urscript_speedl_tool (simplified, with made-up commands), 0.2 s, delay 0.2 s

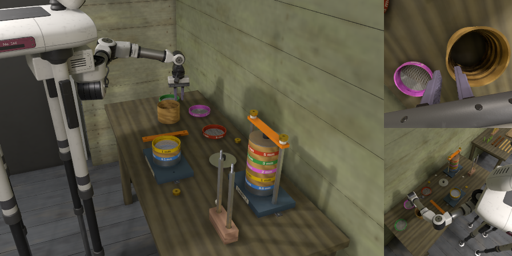R -72 784 1746, 0 100 -1, -99 0 -15, 24. Base. Camera 1673, 0 49 87, 100 0 0

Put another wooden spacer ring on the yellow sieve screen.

speedl(in_tool([0.001, -0.002, 0.013, 0.00, 0.00, 0.00]), a=5)
rq_move(199)
set_base([0.000, 0.000, 0.00])
